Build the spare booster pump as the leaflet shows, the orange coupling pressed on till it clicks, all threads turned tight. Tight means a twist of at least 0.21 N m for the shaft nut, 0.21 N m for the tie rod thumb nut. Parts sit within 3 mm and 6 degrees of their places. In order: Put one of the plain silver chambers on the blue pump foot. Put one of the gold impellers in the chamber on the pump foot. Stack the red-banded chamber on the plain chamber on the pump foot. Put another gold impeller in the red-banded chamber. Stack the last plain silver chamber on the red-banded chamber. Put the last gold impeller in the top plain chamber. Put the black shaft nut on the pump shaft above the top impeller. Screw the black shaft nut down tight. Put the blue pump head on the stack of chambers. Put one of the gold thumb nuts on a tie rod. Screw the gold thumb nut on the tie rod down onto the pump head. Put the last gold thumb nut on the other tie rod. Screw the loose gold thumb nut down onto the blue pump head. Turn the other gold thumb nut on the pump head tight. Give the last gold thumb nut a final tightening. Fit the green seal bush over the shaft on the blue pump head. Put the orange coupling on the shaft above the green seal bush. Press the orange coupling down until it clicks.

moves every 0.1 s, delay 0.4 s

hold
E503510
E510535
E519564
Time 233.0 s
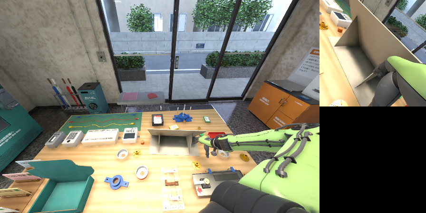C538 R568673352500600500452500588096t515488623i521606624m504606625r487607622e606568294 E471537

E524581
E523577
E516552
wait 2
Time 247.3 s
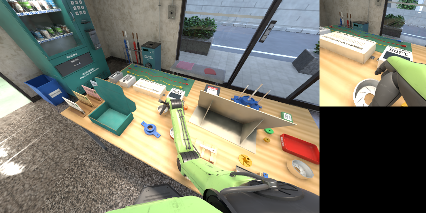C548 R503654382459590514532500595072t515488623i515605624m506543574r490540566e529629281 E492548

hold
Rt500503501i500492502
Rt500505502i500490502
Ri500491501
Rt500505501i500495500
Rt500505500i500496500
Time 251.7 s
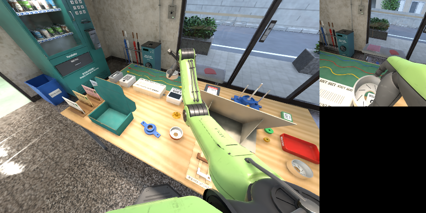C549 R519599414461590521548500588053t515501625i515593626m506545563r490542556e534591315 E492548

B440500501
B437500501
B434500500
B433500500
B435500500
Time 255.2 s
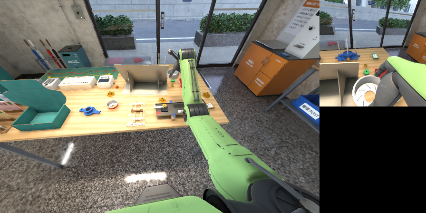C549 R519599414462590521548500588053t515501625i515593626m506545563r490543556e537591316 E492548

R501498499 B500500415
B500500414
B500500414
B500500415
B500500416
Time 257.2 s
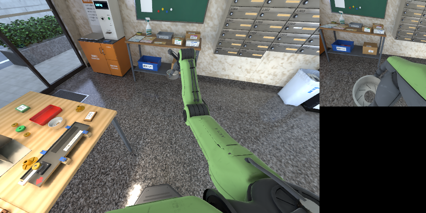C549 R519599414462590521548500588053t515501625i515593626m506545563r490543556e536591316 E492548

B500500469
R499499500 B500500473
B500500478
B500500484
R499499499t503523500 B500500490
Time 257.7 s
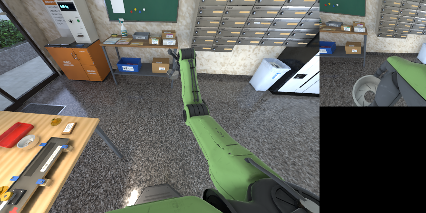C548 R519599414461590521548500588053t515501625i515593626m506545563r490543556e535591317 E492548

hold
B503500499
B508500500
B515500500
B522500501
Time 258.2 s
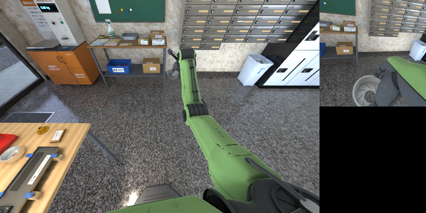C548 R519599414461590521548500588053t515501625i515592626m506545563r490543556e534591317 E492548

B530500501
B536500500
B542500500
B548500500
B553500500
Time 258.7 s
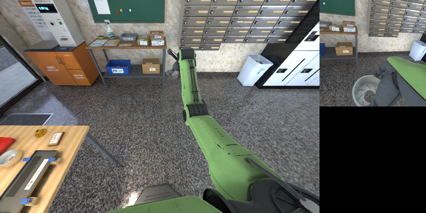C548 R519599414461590521548500588053t516501625i515592626m506545563r490543556e534591318 E492548

Rt500523500 B557500499
B561500499
B565500500
B568500500
B570500500
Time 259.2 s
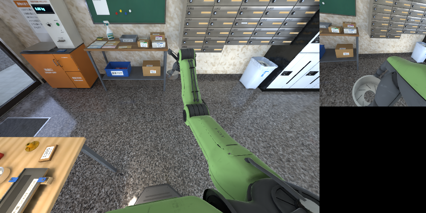C548 R519599414461590521548500588053t516501625i515592626m506545563r490543556e534591321 E492548

B571500500
B571500500
B571500500
B569500500
B568500500
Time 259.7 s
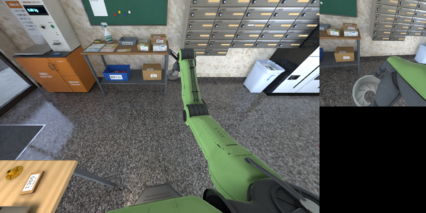C549 R519599414461590521548500588053t515501625i515593626m506545563r490543556e534591321 E492548

B566500499
B563500499
B559500500
B554500500
B549500500
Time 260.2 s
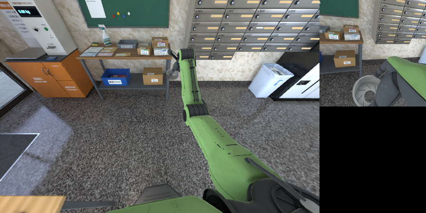C549 R519599414461590521548500588053t515501625i515593626m506545563r490543556e534591321 E492548

B544500500
B538500500
B532500500
B525500500
B518500500
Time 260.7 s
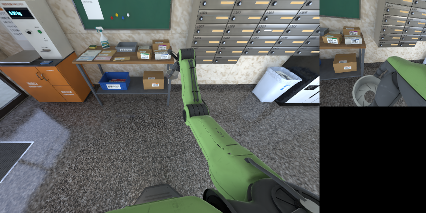C549 R519599414461590521548500588053t515501625i515593626m506545563r490543556e534591319 E492548

B510500500
B504500500
B503500504
B506500511
B511500519
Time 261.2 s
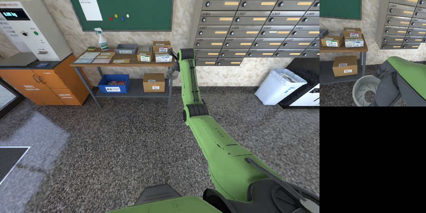C549 R519599414461590521548500588053t515501625i515593626m506545563r490543556e534591317 E492548

B516500527
R498500502 B521500534
B525501540
R498498500t502523500 B528501547
B531501552
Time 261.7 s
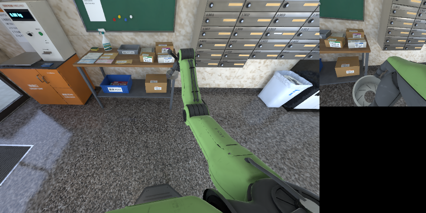C548 R519599414461590521548500588053t515501625i515593626m506545563r490543556e532591319 E492548

B535502557
R499500500 B539502563
B541502567
R498500500500500499500 B543503571
B546503576
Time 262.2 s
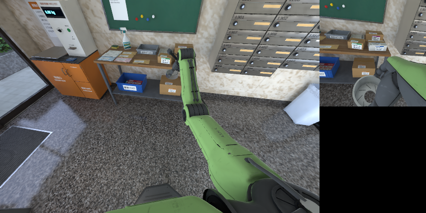C548 R518599414461590521548500588053t515501625i515593626m506545563r490543556e531591321 E492548

R498498499500500500500 B548503577
B549504580
B549504583
B550504582
B551504581
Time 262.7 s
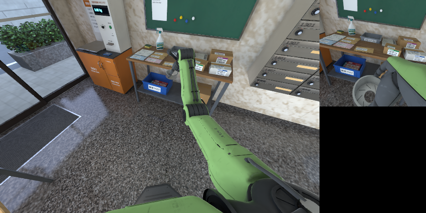C548 R518599414461590521547500588053t515501625i515593626m506545563r490543556e530591321 E492548

B551504581
R499499500 B549504580
B548504579
B547504576
B546504573
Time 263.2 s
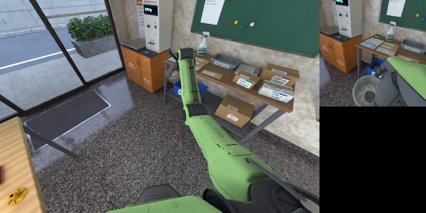C548 R518599414461590521547500588053t515501625i515593626m506545563r490543556e530591321 E492548

B543503568
R500498499 B540503564
B537503560
B534503555
R500498498 B531502548
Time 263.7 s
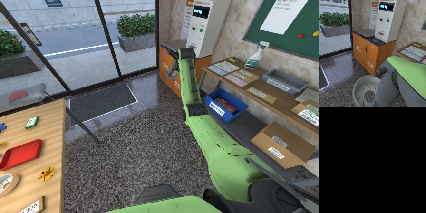C549 R518599414461590521547500588053t515501625i515593626m506545563r490543556e531591320 E492548

B527502541
B523502536
B519502530
R500498498 B515501523
B510501516
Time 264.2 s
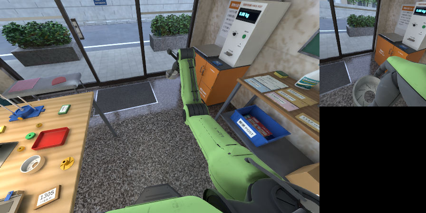C549 R518599414461590521548500588053t515501625i515593626m506545563r490543556e532591319 E492548

R502498499 B505501510
hold
hold
hold
hold
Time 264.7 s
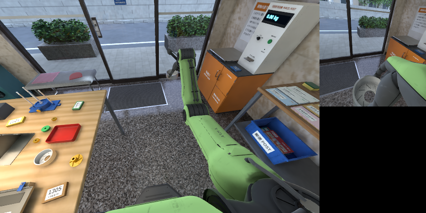C549 R519599414461590521548500588053t515501625i515592626m506545563r490543556e534591317 E492548

R500499500500500500500
R500499499
hold
hold
hold
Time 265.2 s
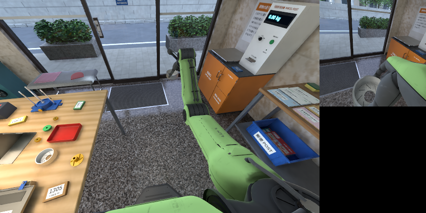C549 R519599414461590521548500588053t515501625i515593626m506545563r490543556e534591317 E492548

B501500500
B504500500
B508500500
B514500499
B519500497
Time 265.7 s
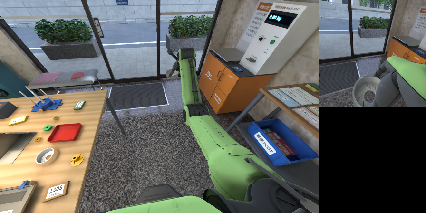C548 R519599414461590521548500588053t515501625i515592626m506545563r490543556e534591317 E492548

B524500495
B529500495
B533499495
B537499494
B542499496
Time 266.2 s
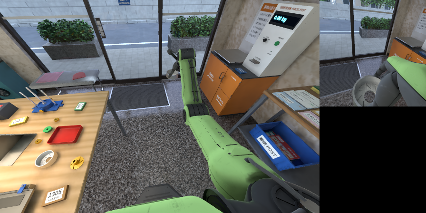C548 R519599414461590521548500588053t515501625i515592626m506545563r490543556e534591317 E492548

B547499497
B550499498
B554499499
B557499500
B560499501
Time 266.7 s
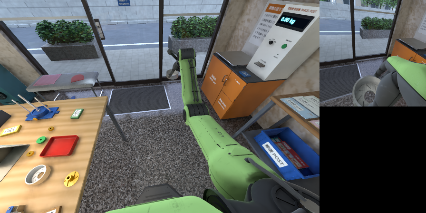C548 R519599414461590521548500588053t515501625i515592626m506545563r490543556e534591318 E492548

B563499502
B566499503
B568499504
B570499504
B571499505
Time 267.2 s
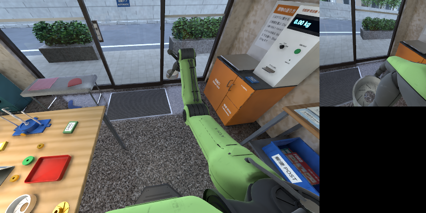C548 R519599414461590521548500588053t515501625i515592626m506545563r490543556e534591318 E492548

B572499505
B573500505
B574500505
B574500504
B574500503
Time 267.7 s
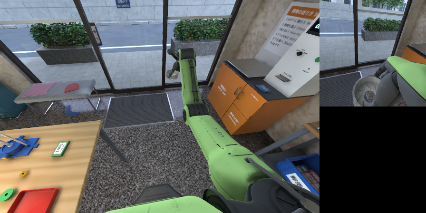C548 R519599414461590521548500588053t515501625i515592626m506545563r490543556e534591317 E492548

B573500504
B572500504
B571500503
B569500503
B567500503
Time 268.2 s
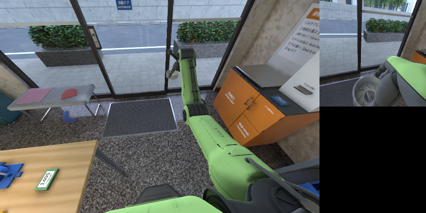C549 R519599414461590521548500588053t515501625i515593626m506545563r490543556e534591317 E492548

B565500503
B563500503
B560500503
B556500503
B553500502
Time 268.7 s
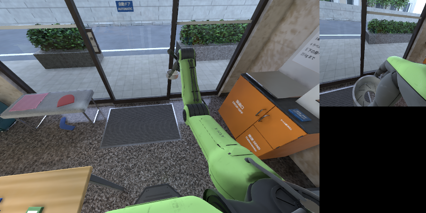C549 R519599414461590521548500588053t515501625i515593626m506545563r490543556e534591317 E492548

B549500502
B545500502
B541500502
B537500501
B532500501
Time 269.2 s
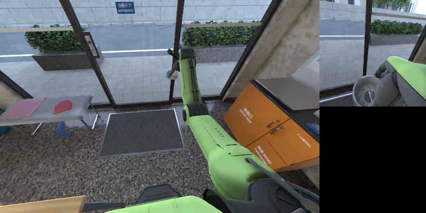C549 R519599414461590521548500588053t515501625i515593626m506545563r490543556e534591317 E492548

B527500501
B522500501
B518500501
B513500500
B508500500
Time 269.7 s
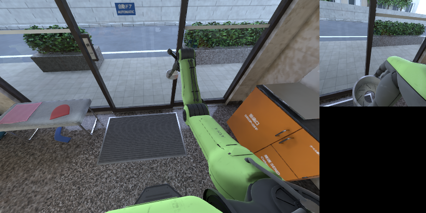C549 R519599414461590521548500588053t515501625i515593626m506545563r490543556e534591317 E492548

hold
B500500502
B499500508
B500500515
B500500521
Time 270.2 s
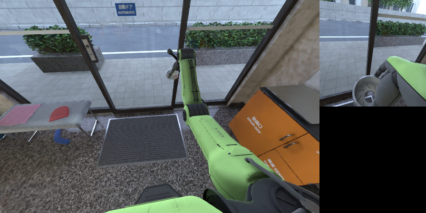C549 R519599414461590521548500588053t515501625i515593626m506545563r490543556e534591317 E492548

B500500527
B500500532
R499498499 B500500538
B500500543
B500500548
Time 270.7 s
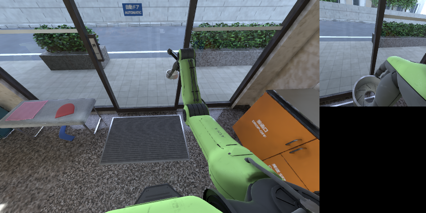C549 R519599414461590521548500588053t515501625i515593626m506545563r490543556e534591317 E492548

R499499500 B500500553
B500500558
B500500562
R499499499 B500500566
R499499499 B500500569
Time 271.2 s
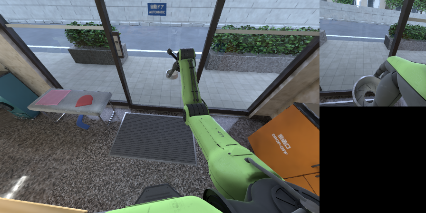C549 R518599414461590521548500588053t515501625i515593626m506545563r490543556e534591317 E492548

B500500572
B500500576
R499498499 B500500579
B500500580
B500500582
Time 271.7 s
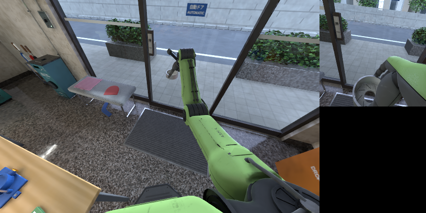C549 R518599414461590521547500588053t515501625i515593626m506545563r490543556e534591317 E492548

B500500584
B500500585
B500500585
B500500585
B500500584
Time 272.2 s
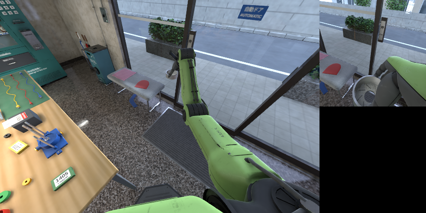C549 R518599414461590521547500588053t515501625i515593626m506545563r490543556e534591317 E492548

B500500583
B501500582
B501500581
B500500579
B499500577
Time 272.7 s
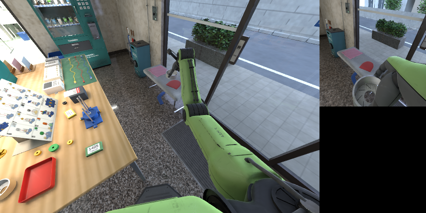C549 R518599414461590521547500588053t515501625i515593626m506545563r490543556e534591317 E492548

B500500574
B500500570
R500499500 B500500566
B500500562
B500500558
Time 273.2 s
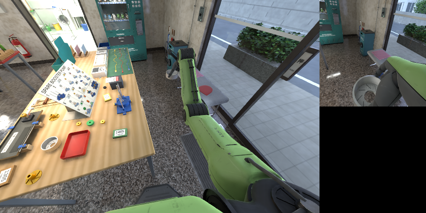C548 R518599414461590521547500588053t515501625i515593626m506545563r490543556e534591317 E492548

B500500554
B500500549
R500499499 B500500544
R501499499 B500500538
B500500533
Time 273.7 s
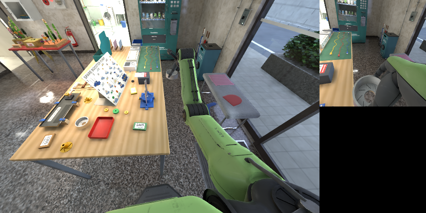C549 R518599414461590521547500588053t515501625i515593626m506545563r490543556e534591317 E492548

B500500528
B500499522
B500499516
R501499499 B500499510
hold
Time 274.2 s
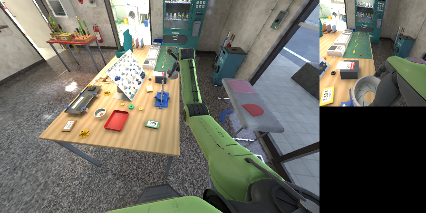C549 R519599414461590521548500588053t515501625i515593626m506545563r490543556e534591317 E492548

hold
hold
hold
hold
R492501501500498500500 B500500500
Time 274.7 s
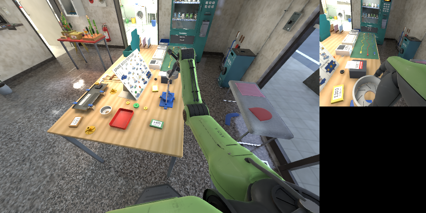C548 R519599414461590521548500588053t515501625i515593626m506545563r490543556e534591317 E492548

R485504502500496500500
R485508501
R489509501501498500500
R494506500
R498501500500499500500
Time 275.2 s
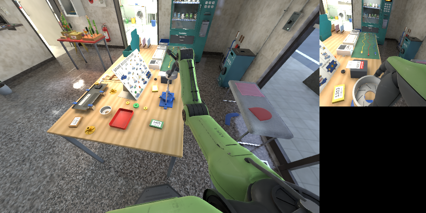C548 R516600415461590520545500589053t515501625i515593626m506545563r490543556e532591317 E492548

hold
R500498499
hold
R501500499
R501505500
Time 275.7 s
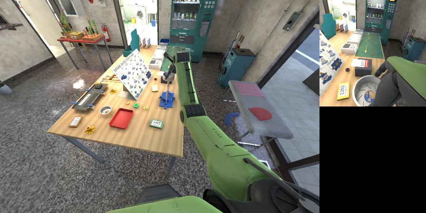C548 R513603415461590519543500590053t515501625i515593626m506545563r490543556e531591317 E492548

R501512501
R500521500
R500526500
R500530500
R500530500
R500531499
